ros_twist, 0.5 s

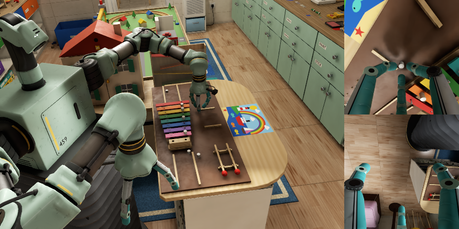R 427 -148 299, 0 0 -100, 0 100 0, 142, tips 0 -82 147, 71 41 147, -71 41 147. L 354 582 47, 0 0 -100, 14 -99 0, 25, tips 0 21 146, 18 -10 146, -18 -10 146. Base. Camera 701 -541 863, -33 74 -59, 93 35 -7

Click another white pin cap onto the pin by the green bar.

right_twist: {linear: {x: 0.000, y: 0.000, z: 0.000}, angular: {x: 0.00, y: 0.00, z: 0.00}}
right_gripper: {position: 0.142}
right_thumb: {thumb_x: 0.000, thumb_y: 0.000, thumb_z: 0.000}
right_index: {index_x: 0.000, index_y: 0.000, index_z: 0.000}
right_middle: {middle_x: 0.000, middle_y: 0.000, middle_z: 0.000}
left_twist: {linear: {x: -0.002, y: 0.001, z: -0.017}, angular: {x: 0.00, y: 0.00, z: 0.00}}
left_gripper: {position: 0.025}
left_thumb: {thumb_x: 0.000, thumb_y: 0.000, thumb_z: 0.000}
left_index: {index_x: 0.000, index_y: 0.000, index_z: 0.000}
left_middle: {middle_x: 0.000, middle_y: 0.000, middle_z: 0.000}
cmd_vel: {linear: {x: 0.000, y: 0.000}, angular: {z: 0.000}}
